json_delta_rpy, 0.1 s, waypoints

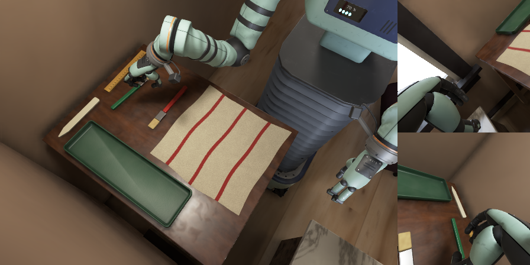R 471 -398 104, 0 0 -100, 56 -83 0, 22, tips 13 15 91, 14 62 91, 5 37 62. L 430 143 131, 0 0 -100, -100 -1 0, 35, tips 13 -17 104, 18 -63 105, 4 -66 105. Base. Camera 742 -34 703, -37 -24 -90, -58 82 2

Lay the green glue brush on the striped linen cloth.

{"right": {"position": {"x": -7.2, "y": -41.8, "z": -30.0}, "rotation": {"roll": -0.2, "pitch": 0.1, "yaw": -20.3}, "grip": 0.24, "thumb": {"thumb_x": 1.0, "thumb_y": 0.6, "thumb_z": -0.4}, "index": {"index_x": 0.3, "index_y": 0.3, "index_z": 0.4}, "middle": {"middle_x": -0.2, "middle_y": 0.0, "middle_z": 0.7}}, "left": {"position": {"x": -0.2, "y": 0.5, "z": 0.3}, "rotation": {"roll": 0.0, "pitch": 0.1, "yaw": -0.7}, "grip": 0.52, "thumb": {"thumb_x": -0.5, "thumb_y": 4.9, "thumb_z": 0.6}, "index": {"index_x": 0.0, "index_y": -3.6, "index_z": 0.4}, "middle": {"middle_x": 0.0, "middle_y": -0.2, "middle_z": 0.3}}, "base": {"forward": -0.2, "left": 0.8, "turn_left": 0.0}}
